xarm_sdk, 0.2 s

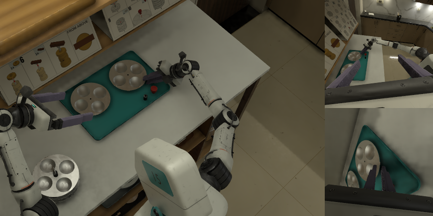R 598 -564 786, 65 26 -72, -66 -27 -70, 16. L 496 -48 1280, -20 -84 -50, -96 7 27, 128. Base. Camera -86 406 2466, 27 -45 -85, -77 -63 10
right.set_servo_cartesian([597.7, -564.3, 786.0, -135.7, 0.0, -67.9])
right.set_gripper_position(106)
left.set_servo_cartesian([496.3, -47.8, 1279.6, 152.3, -55.3, -71.1])
left.set_gripper_position(850)
base.move(0.0, 0.0, 0.0)

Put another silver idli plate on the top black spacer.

right.set_servo_cartesian([597.7, -564.3, 787.1, -135.9, 0.0, -68.0])
right.set_gripper_position(108)
left.set_servo_cartesian([496.4, -48.1, 1279.6, 152.2, -55.2, -71.0])
